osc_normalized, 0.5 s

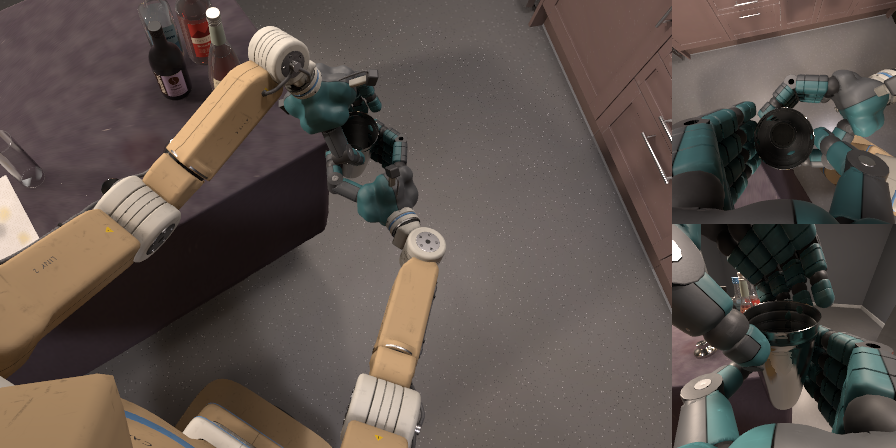R 730 91 192, 54 82 -21, 84 -55 0, 69, tips 0 -51 180, 43 44 184, 14 44 184, -14 44 184, -43 44 184. L 728 104 263, 28 -42 -86, -84 -55 -1, 77, tips 0 54 180, 43 -49 184, 14 -49 184, -14 -49 184, -43 -49 184. Camera 202 -123 1225, 33 15 -93, 52 -85 5

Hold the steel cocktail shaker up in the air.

[0.000, 0.000, 0.000, 0.000, 0.000, 0.000, 0.31, 0.000, 0.000, 0.000, 0.000, 0.000, 0.000, 0.000, 0.000, 0.000, 0.000, 0.000, 0.000, 0.000, 0.000, 0.000, -0.014, 0.031, 0.163, 0.000, 0.000, 0.000, -0.17, 0.000, 0.054, 0.001, 0.000, -0.041, 0.001, 0.000, -0.047, 0.001, 0.000, -0.057, 0.001, 0.000, -0.041, 0.001]
